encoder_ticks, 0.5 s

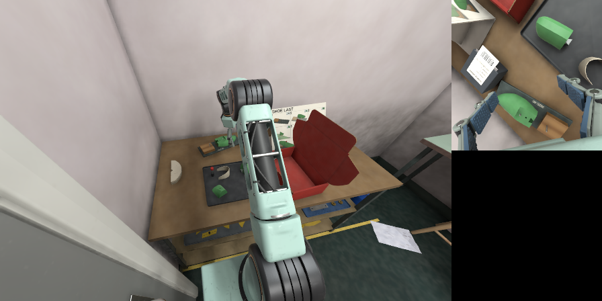R joints 2 49 0 67 -16 57 -51, 685 -96 972, 11 -25 -96, -82 52 -23, 121. Torso joints 384. Base. Head -13 43. Camera 1 117 1526, 71 -16 -68, -22 -98 0
2074,2609,2043,2813,1863,2698,1467,121,384,0,0,2048,1904,2537

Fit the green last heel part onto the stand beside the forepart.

2084,2607,1982,2811,1947,2892,1703,121,384,0,0,2048,1905,2537
